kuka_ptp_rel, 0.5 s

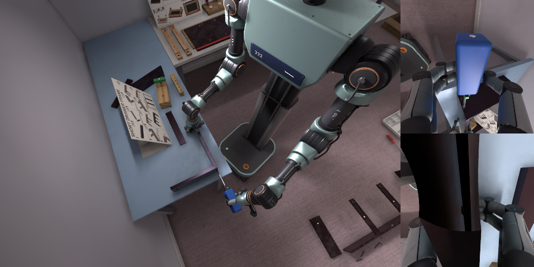R joints -6 -2 88 -2 -82 18, 377 -222 9, 1 0 -100, 95 -30 1, 9, tips 0 -15 129, 12 11 130, -12 11 130. L joints 5 9 83 30 -69 155, 514 222 69, 33 -34 -88, 87 -26 42, 35, tips 0 28 145, 12 -24 145, -12 -24 145. Torso joints 935. Base. Camera 630 217 1043, -23 -35 -91, -74 67 -7

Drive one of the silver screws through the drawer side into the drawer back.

R: PTP_REL {A1 0.00, A2 -0.03, A3 0.00, A4 -0.05, A5 -0.01, A6 0.01}
R: GRIP(0.0)
L: PTP_REL {A1 0.00, A2 -0.10, A3 -0.05, A4 -0.08, A5 0.04, A6 -0.01}
L: GRIP(20.0)
